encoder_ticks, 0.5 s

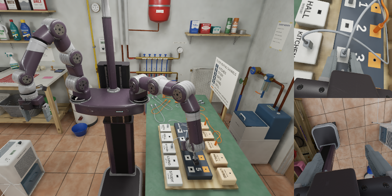R joints 31 1 9 131 0 39 -31, 285 -324 319, 0 0 -100, 0 -100 0, 94. L joints 43 75 -6 93 148 -56 -14, 227 480 72, -67 -1 -74, -2 100 0, 27. Torso joints 897. Base. Camera 971 233 823, -88 0 -48, 0 100 1
2403,2060,2145,3540,2048,2494,1693,94,2536,2901,1982,3105,3727,1407,1886,27,897,0,0,2048

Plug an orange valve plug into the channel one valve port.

2403,2061,2145,3539,2048,2494,1693,94,2523,2866,1970,3111,3751,1372,1866,27,897,0,0,2048
